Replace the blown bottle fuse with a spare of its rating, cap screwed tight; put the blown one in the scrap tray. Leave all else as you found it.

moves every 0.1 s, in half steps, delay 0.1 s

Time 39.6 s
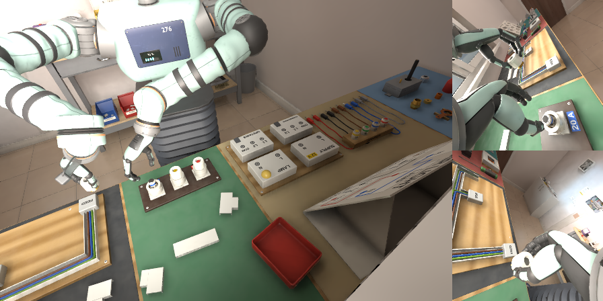C544 R404605340500600500408500540028t514518604i518558605m504559604e370538371 L431617359500600500560500580044t513489604i518432605m503432605e511548403

hold
hold
L503520505t500495500i500505500m500505500
L507544505502500502500e500530500
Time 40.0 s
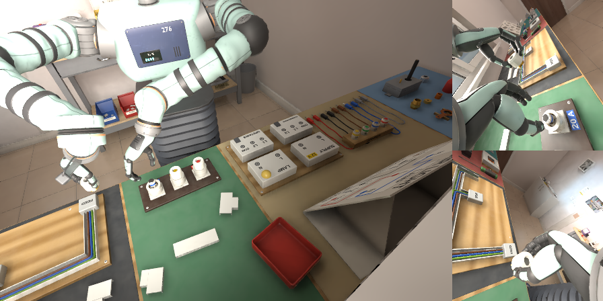C544 R404605340500600500408500540028t514518604i518558605m504559604e370538371 L432621359500600500560500580040t513487604i518434605m503435605e511550403

L506552503t500495500i500505500m500505500
L504548503t500496500i500505500m500505500
L501538504t500496500i500505500m500505500
L501526504t500496500i500505500m500505500
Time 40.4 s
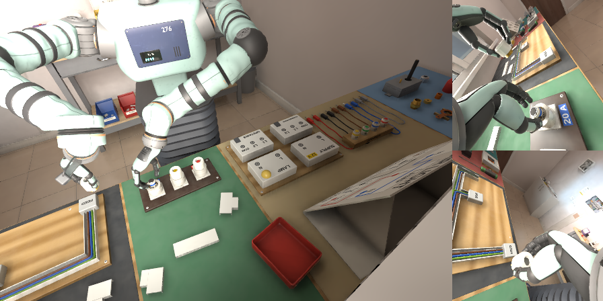C544 R404605340500600500408500540028t514518604i518558605m504559604e370538371 L432631359499600501560500580029t513482604i518441605m503441605e510557403

L501512504t500496500i500506500m500505500
Lt500496500i500506500m500505500
Lt500496500i500506500m500505500
Lt499496500i500506500m500505500
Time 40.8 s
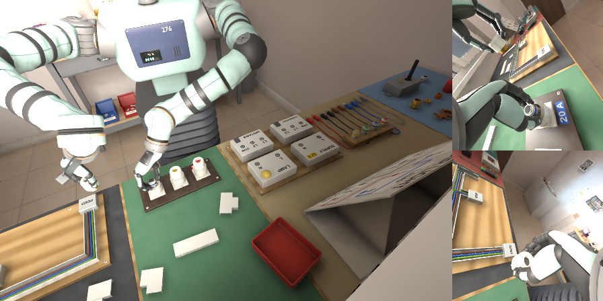C544 R404605340500600500408500540028t514518604i518558605m504559604e370538371 L432632359499600500560500580019t513478605i518447606m503447605e510559403

Lt499496500i500506500m500505500
Lt500501500i500501499m500505500
L502498502t500497499i499504498m500500499
Lt501491498i499507498m500501499
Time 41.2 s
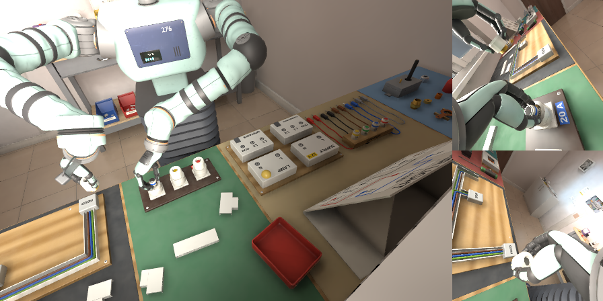C544 R404605340500600500408500540028t514518604i518558605m504559604e370538371 L432632359499600500560500580017t513479605i518449605m503450605e510559403

L502492502t501485496i499509497m500502498
L502470502
L504442501m500503499
L519416495498496500500i500509497
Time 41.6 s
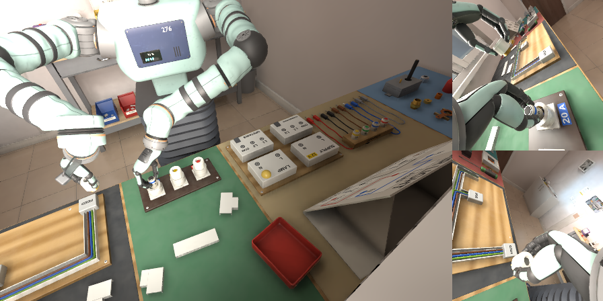C544 R404605340500600500408500540028t514518604i518558605m504559604e370538371 L433623359500600500559500580015t512477604i518449605m503449605e511554403

L539402485496490501500i500510497
L569420470495482503500t502487497m500504499
L593446458493476505500t502486496e557468523
L607468450491472506500e562484528
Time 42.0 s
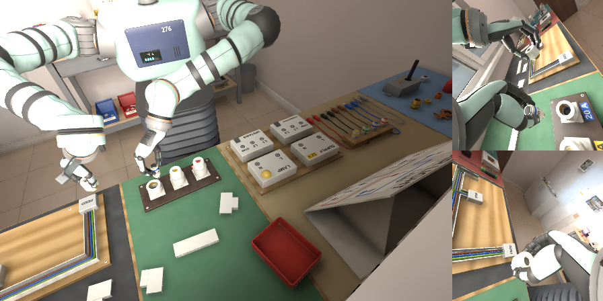C544 R404605341500600500408500540028t514518604i518558605m504559604e370538371 L446609352498600496549505587014t512476604i519449606m503449605e522543407

Rt500521494i499489497m500493498 L609482449489472506500t502488497i499509497
L611492449489470502500t501491498i499508498m501503499
L611496449489470502500
L609496449487472502500
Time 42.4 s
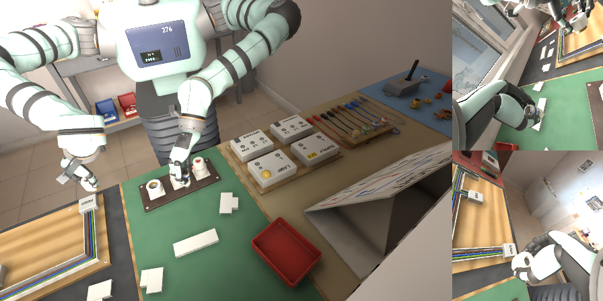C544 R404605340500600500408500540028t513518604i518558605m503559605e369538371 L474607338496599486526514596015t513477605i519449606m503449605e534544413

L609498449487472502500t501488497i499509497m500503498
L609498449487470502500t502487496m500504498
L607498448488470500500t502485496i498510496e514514511
L607504448488470500500e507518505
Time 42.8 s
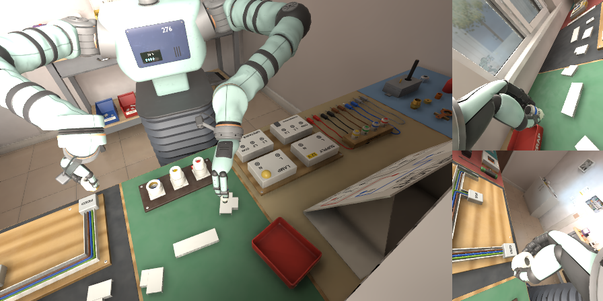C544 R404605340500600500408500540028t513518604i518558605m503559605e369538371 L498608326499597477504523597014t513476604i518449606m503449605e540548417

L605510448488470500500t502486496e500526500
L598528451488474498500
L585542459490476498500
L556550474492484499500
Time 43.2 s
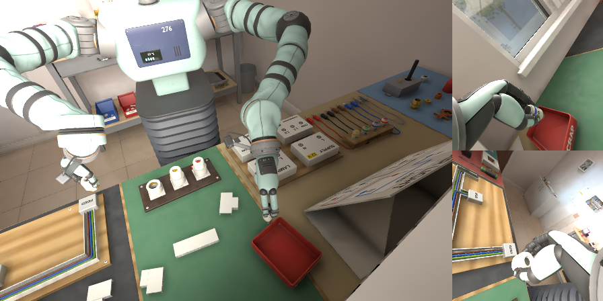C544 R404605340500600500408500540028t513518604i518558605m503559605e370538371 L518615315504596471486530594015t513476604i517449606m503449605e540555417

L525546488496492497500
L506526499
L500506502
L495498503498500500500
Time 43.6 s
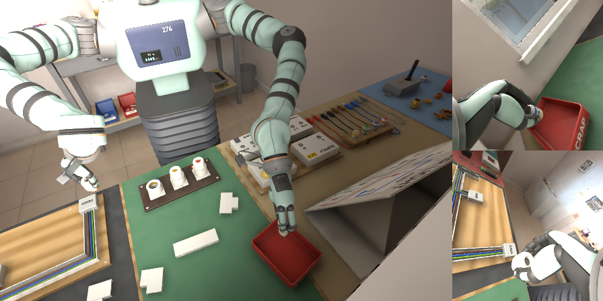C544 R404605340500600500408500540028t513518604i518558605m503559605e369538371 L521621314506595470484530594015t513476604i517449606m503449605e538560416

hold
hold
hold
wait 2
L497496504
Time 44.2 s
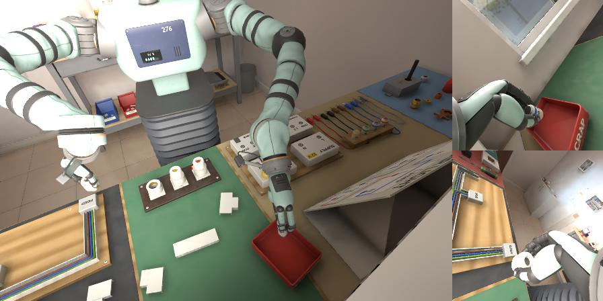C544 R404605341500600500408500540028t513518604i518558605m503559605e370538371 L520621314506595469484531594015t513476604i517449606m503449605e538561416

hold
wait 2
L499512504t500486496
L499530504
L500540502
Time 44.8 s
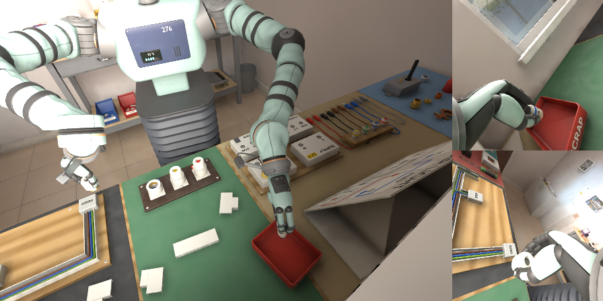C544 R404605341500600500408500540028t513518604i518558605m503559605e370538371 L520625314506595470484531594015t512476604i517449606m503449605e537563416

L500542502
L499536504
L499524504
L497510504
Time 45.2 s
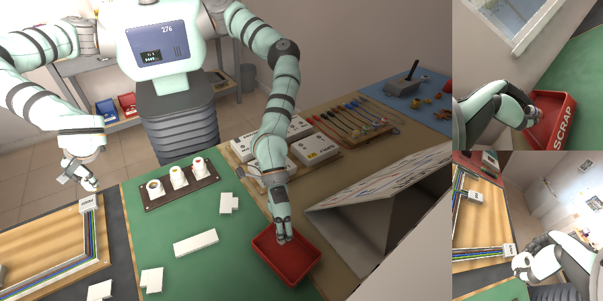C544 R404605340500600500408500540028t513518604i518558605m503559605e370538371 L520633314505595470484531594015t512476604i517449606m503449605e534569415

Rt502521494
hold
hold
Lt501493498i500505498m500502499
L499494504t499500500i500501500m500501500
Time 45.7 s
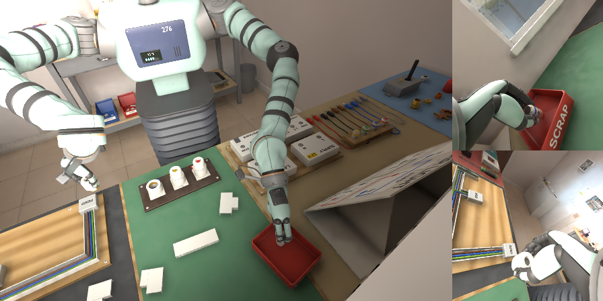C544 R404605340500600500408500540028t513518604i518558605m503559605e370538371 L520633314506595469484531594015t512477604i517449606m503449605e534570415

Lt500501500i500499500m500499500
Lt500501500i500498500m500498500
L499494504t500501500i500498500m500497500
Lt500502500i500497500m500497500
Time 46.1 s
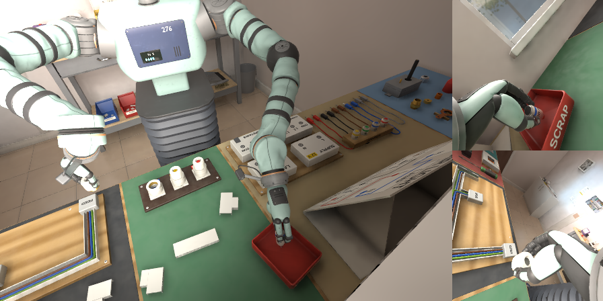C544 R404605340500600500408500540028t513518604i518558605m503559605e370538371 L520633314506595469484531594019t511479605i517447606m503447605e534569416

L499492504t501508500i500490500m500491500
L499488506t501512500i500486500m500487500e501488496
L499468506t501509500i500488499m500488500
L501444506t500504500i500494499
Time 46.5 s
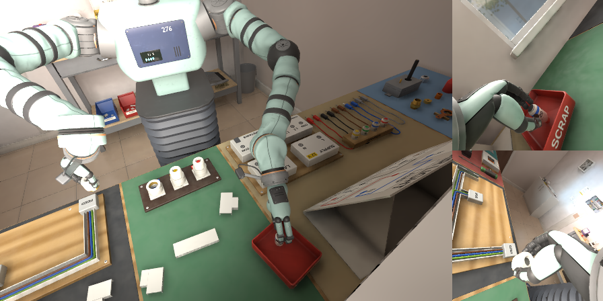C544 R404605341500600500408500540028t513518604i518558605m503559605e369538371 L520631315506595469484531594038t512487605i517436606m503437605e536566416

L508418514500498502500t500501500
L515404529502496502500
L529412554504494501500e550434538
L543436577506490501500e557442553
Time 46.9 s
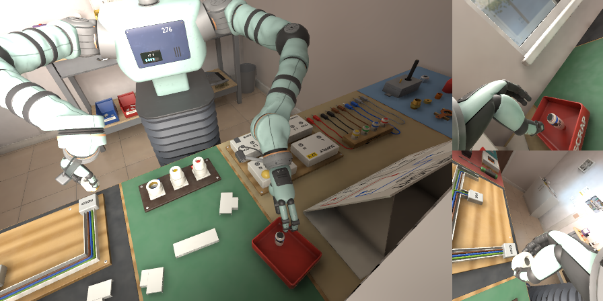C544 R404605340500600500408500540028t513518604i518558605m503559605e369538371 L524612321506595470481530593044t512489605i517433605m503432605e545554421

L556464592508486501500e559460566
L564488597508484501500e554476569
L568498596508484503500e549478574
L572500593509482504500
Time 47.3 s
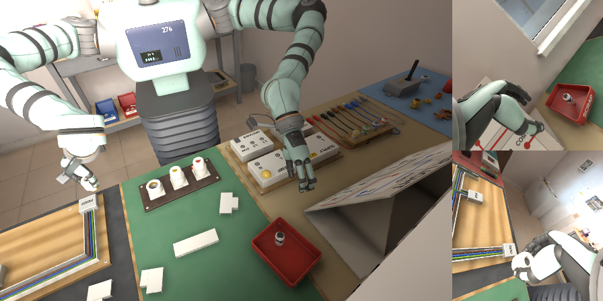C544 R404605341500600500408500540028t513518604i518558605m503559605e370539371 L537607341507597475471526592044t512489605i517433605m503432605e558547437

L575498591509482504500
L577500589509482504500
L579498588508480503500
L582498586508480503500
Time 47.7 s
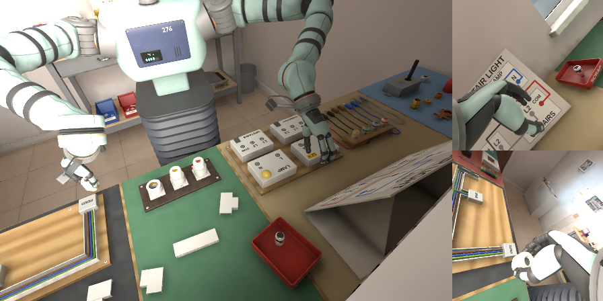C544 R404605341500600500408500540028t513518604i518558605m503559605e370538371 L552607358508598481459520589044t512489605i517433605m503432605e565542455

L582498584509480504500
L583498582509480504500
L583498580508482503500
L583498578508482503500
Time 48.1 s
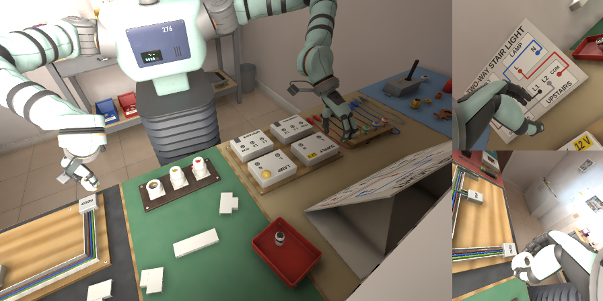C544 R404605341500600500408500540028t513518604i518558605m503559605e370539371 L570608376507599488446514583044t512489605i517433605m503432605e568538471

L585498579507480505500
L586498577507480505500
L588498575508482503500
L591496570508482503500
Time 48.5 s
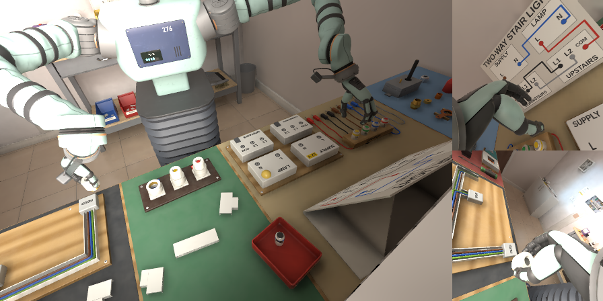C544 R404605341500600500408500540028t513518604i518558605m503559605e370539371 L592608395504600495433507574044t512489605i517433605m503432605e567535483

L594498562505482505500
L597502557505482505500
L591520549506484503500
Rt503521494 L576538538504488503500e507518471
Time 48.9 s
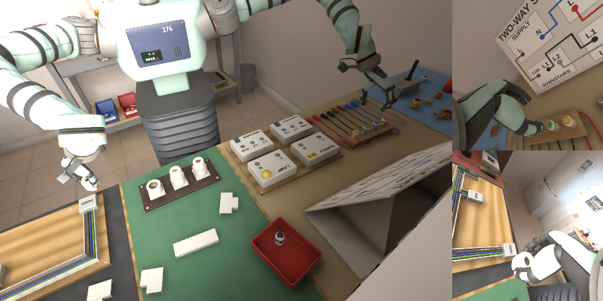C544 R404605341500600500408500540028t513518604i518558605m503559605e370539371 L611609406501600498425501566044t512489605i517433605m503432605e567535485

L549546523502492502500e506518469
L519542510
L503524505
hold
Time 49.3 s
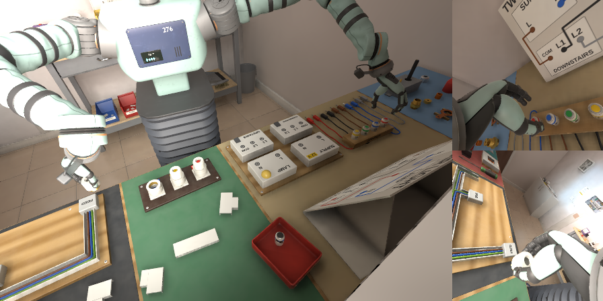C544 R405605340500600500408500540028t514518604i518558605m503559605e370539371 L620619411499600500422499562044t512489605i517433605m503432605e568538480

L496496501
hold
hold
hold
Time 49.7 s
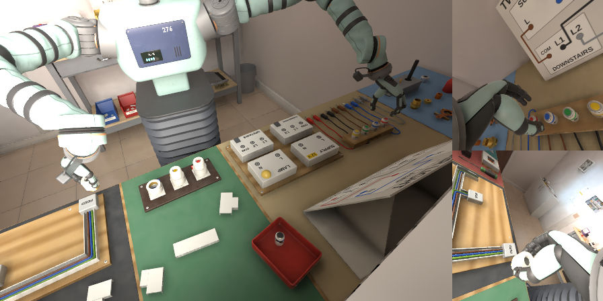C544 R404605341500600500408500540028t514518604i518558605m503559605e370539371 L620620411499600500421500562044t512489605i517433605m503432605e568539480

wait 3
L496494499
Rt500520494
hold
hold
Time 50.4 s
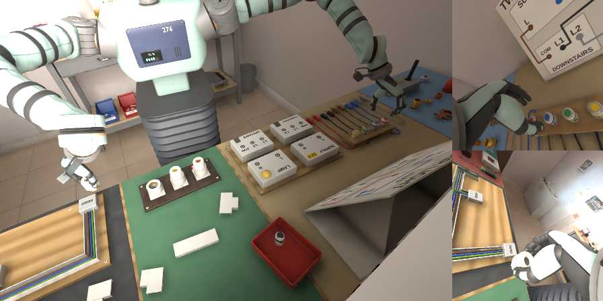C544 R404605341500600500408500540028t514518604i518558605m503559605e370539371 L620619410499600500421500562044t512489605i517433605m503432605e568539480

L494520501500500498500t500494500i500505500m500505500
L490544500
L490550498m500505500
L494544501t500495500i500504500m500505500
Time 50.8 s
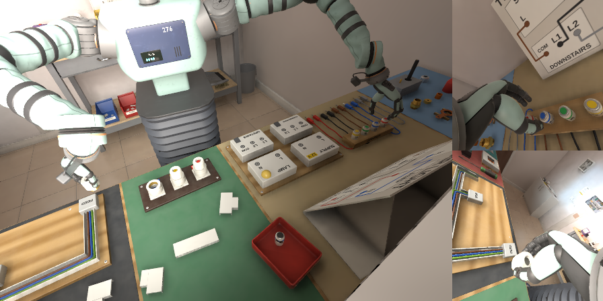C544 R404605341500600500408500540028t514518604i518558605m503559605e370539371 L619626410500600500421500562036t512485605i517437605m503436605e568542477

L496536501t500495500i500504500m500505500
L498526502i500504500m500505500
L497512504t500495500i500504500m500505500
Lt500495500i500504500m500505500
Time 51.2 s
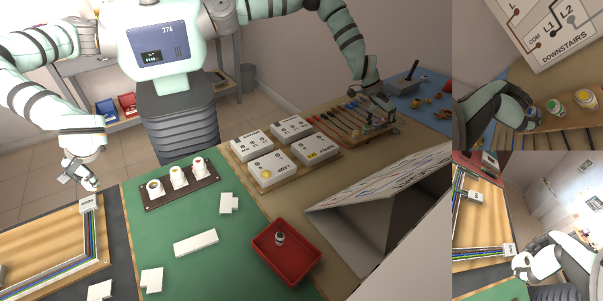C544 R404605341500600500408500540028t514518604i518558605m503559605e370539371 L619634410500600500421500562026t512480605i517441605m503442605e569545475

Lt500495500i500504500m500505500
Lt500495500i500504500m500505500
Lt500495500i500504500m500505500
Lt500500499i500504500m500500499
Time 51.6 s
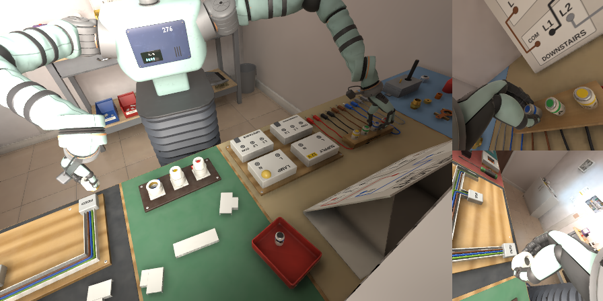C544 R404605341500600500408500540028t514518604i518558605m503559605e370539371 L619634410500600500421500562017t513476605i517446605m503447606e569545475

Lt500494498i500501499m501502499
Lt501489497i500504499m501503499
Lt501485496i500505498m501504499
Lt501487496i500507498m500505498
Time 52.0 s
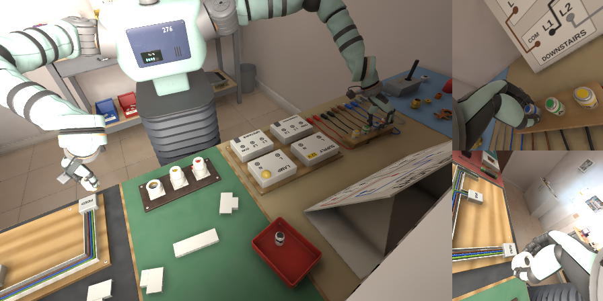C544 R404605341500600500408500540028t514518604i518558605m503559605e370539371 L619634410500600500421500562016t513475604i518446605m504447606e569545475

L496490499
L498468500
L494440499t501489497
L482414487500504500500t501491497i499506498
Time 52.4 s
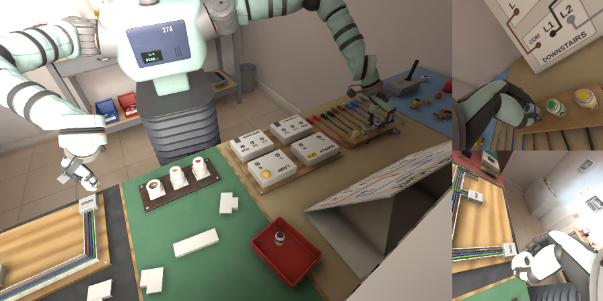C544 R405605341500600500408500540028t514518604i518558605m503559605e370539371 L619630410500600500421500562015t513474604i518446605m503447605e569542477

L467402470500510500500
L445418445500516500500t501489497
L429444424500520500500t501487496i500507498
L421470412500524500500t501489497i500506498
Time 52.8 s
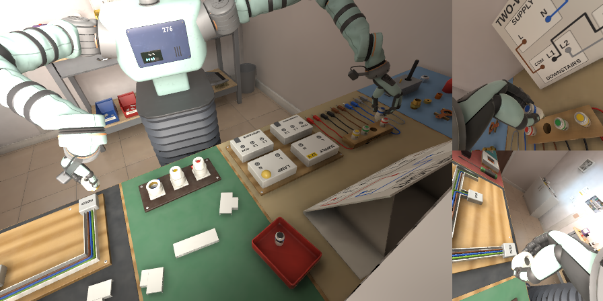C544 R404605341500600500408500540028t514518604i518558605m503559605e370539371 L610612401500600500427500569015t513474604i517446605m503447605e568537478

L417486410500526500500t501490498i500505499e500504445
L412492413500526500500
L408494416500524500500
L405496421500524500500i500506498
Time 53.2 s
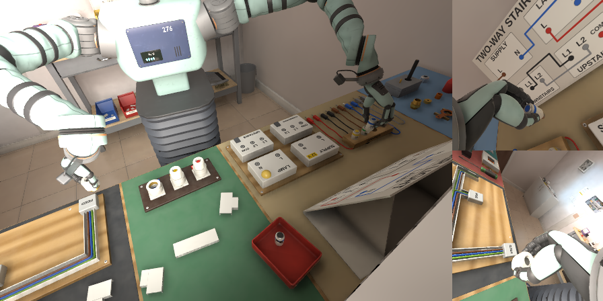C544 R405605340500600500408500540028t514518604i518558605m503559605e370539371 L589610378500600500443500582015t513474605i518446605m503447605e567538467

L402496425500526500500
L397496430500526500500t500489497
L394498436500526500500e484508434
L391496439498526502500t500490497m500504499e481502440
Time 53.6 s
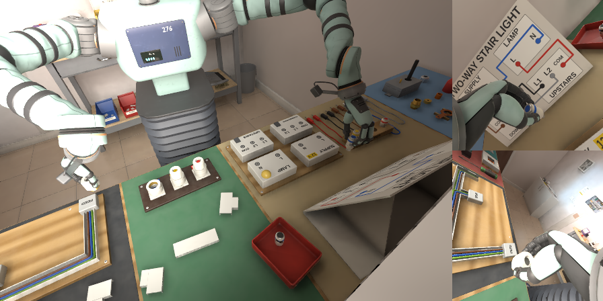C544 R404605341500600500408500540028t514518604i518558605m503559605e370538371 L567610363501600501461499592015t513474605i518446605m503447605e565540454

L388496445498526502500
L387496451500526500500t500489497
L384496456500526500500
L381498464500526502500m501505498
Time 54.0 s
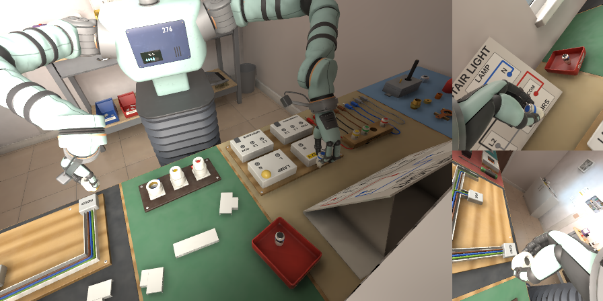C544 R404605341500600500408500540028t514518604i518558605m503559605e370538371 L543610351501600501480499598015t513474605i518446605m503447606e560542441

L381498470500526500500t501490497m501504498
L379496474498526500500t501489497m501505498e463504444
L378496480498526502500t501490497m500504498e459504444
L376496487500526502500e459506448
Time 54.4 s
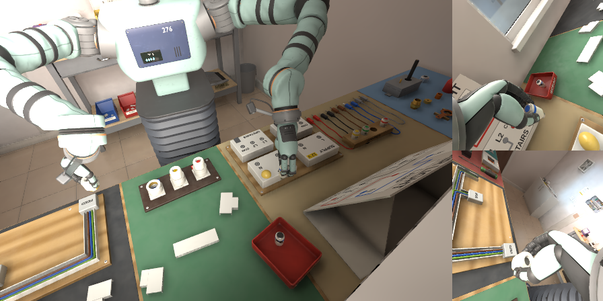C544 R404605340500600500408500540028t514518604i518558605m503559605e370538371 L520610345501600500497500600015t513474605i518446605m504447605e552543429

L377498494500526500500e456510449
L376498500500526500500e452508451
L377496506500528500500
L378496512500528502500
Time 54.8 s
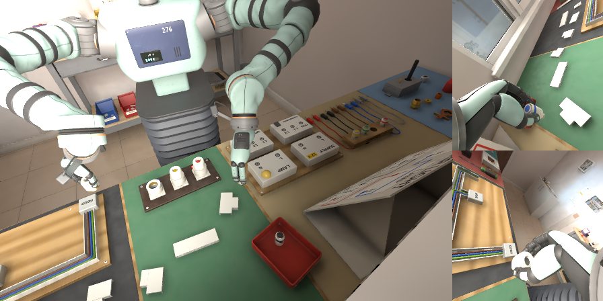C544 R404605340500600500408500540028t514518604i518558605m503559605e370538371 L492611344501600501517499599015t513474605i518446605m503447605e542544419

L379498518500526502500
L378498524500526500500
L379496529500526500500
L382498535500526502500e441504467
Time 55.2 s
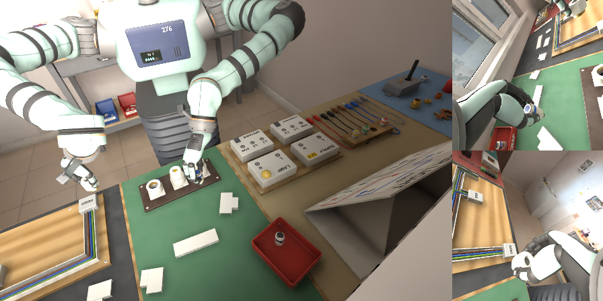C544 R404605340500600500408500540028t514518604i518558605m503559605e370538371 L462611348501600501539499592015t513474605i518446605m503447605e530546410

L385500540500526502500e440504471
L387506540500526500500t500488496i499507498m501505498e434512472
L393512537500524500500t500490498i499505499m500504499e435516476
L424526529500518502500t500489497i499506499
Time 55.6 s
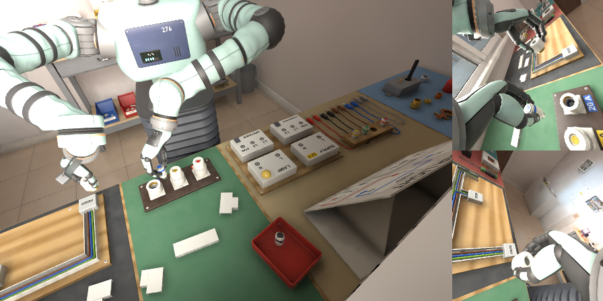C544 R404605340500600500408500540028t514518604i518558605m503559605e370538371 L440612356501600501554499584015t513474605i518446605m503447605e515547404

L458534519500510502500t501488496i499507498m500505498
L484530511t501489497
L497520504500502502500t500491497i500506498
L502508502m501504498
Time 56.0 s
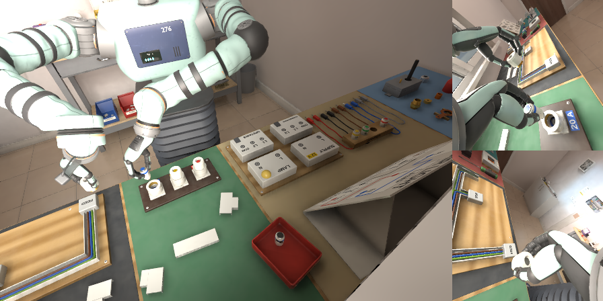C544 R404605340500600500408500540028t514518604i518558605m503559605e370538371 L431619359501600501560499580015t513474605i517446605m503447605e511553403

Rt500520494
hold
L502498502
hold
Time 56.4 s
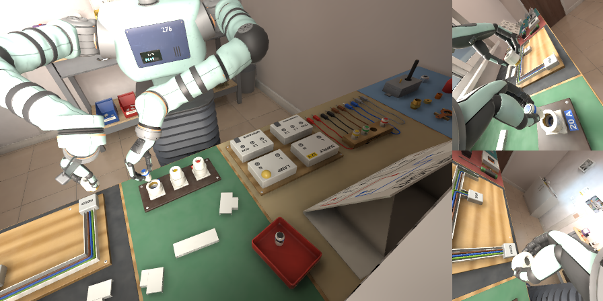C544 R404605340500600500408500540028t513519604i518558605m503560605e370538371 L431620359500600501560499580015t513475604i518446605m504447605e511553403

hold
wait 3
L503496505
L505498505
hold
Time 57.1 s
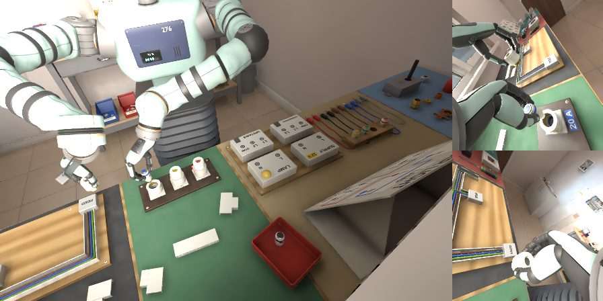C544 R404605340500600500408500540028t513519604i518558605m503560605e370538371 L431620359500600501560500580015t513475604i518446605m504447605e512553403

hold
L502496502
L502498502
L503516505498500502500
L507536505497500506500
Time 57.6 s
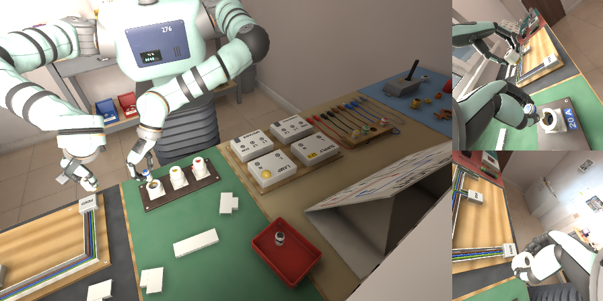C544 R404605340500600500408500540028t513519604i518558605m503560605e370538371 L432622359500600500560500580015t513475604i518446605m504447605e512555403

L507540505497500506500
L506534503
L502526502t502490497m500504499
L499520504
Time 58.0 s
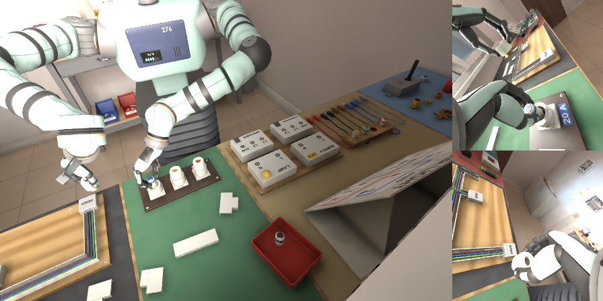C544 R404605340500600500408500540028t513519604i518558605m503560605e370538371 L433631359497600499560502580015t513475604i518446605m504447605e513562404

hold
L502500502
hold
hold
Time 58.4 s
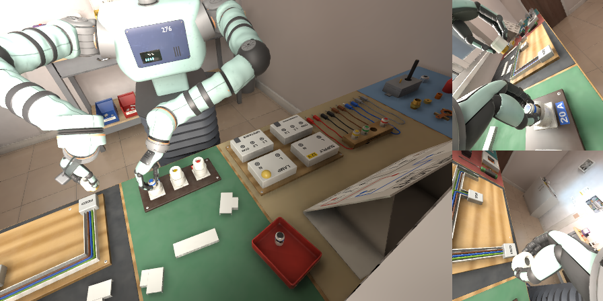C544 R404605340500600500408500540028t513519604i518558605m503560605e370538371 L433632359497600499560503580015t514474604i518446605m504447605e513563404

hold
Lt500495499i500503499m500502499
Rt502520494 Lt500499500i500501500m500501500
L501494504t500501500i500499500m500499500
Lt500501500i500498500m500498500
L500494502t500502500i500498500m500497500
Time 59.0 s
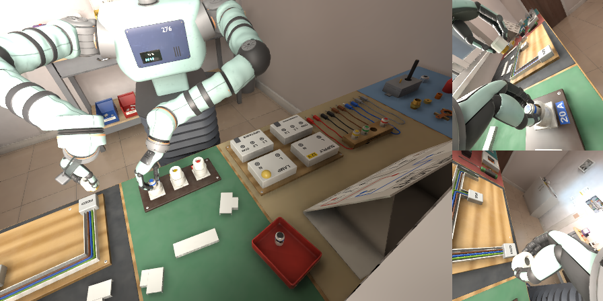C544 R404605340500600500408500540028t513519604i518558605m503560605e370538371 L433631359497600499560503580018t514476605i518445605m503447606e513563404

Lt500502500i500497500m500497500
L502494502t500508500i500492500m500491500
R503496505 L502488502t499513500i500487500m500487500
R521498516 L505466505t499517500i500483500m500483500
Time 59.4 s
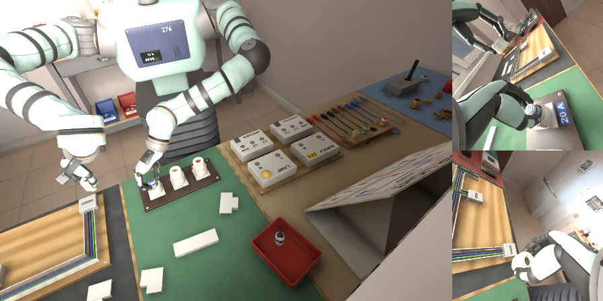C544 R404605340500600500408500540028t513519604i518558605m503560605e370538371 L433631359497600499560502580028t514481605i518439605m503440606e513562404

R541500530 L514444511t499518500i500482500m500482500
R565504544 L550440525t500514500e554450514
R583508556 L588446543e584448530
R590516561 L606456552
